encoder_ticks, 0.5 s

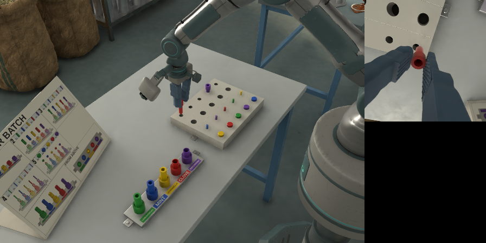R joints 2 45 91 0 44 12, 639 -19 115, 1 0 -100, 25 97 1, 20. Torso joints 269. Base. Camera 220 849 929, 31 -66 -68, -92 -39 -4
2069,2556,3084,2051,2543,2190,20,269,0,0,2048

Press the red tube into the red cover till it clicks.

1935,2498,3159,2057,2533,2320,9,269,0,0,2048
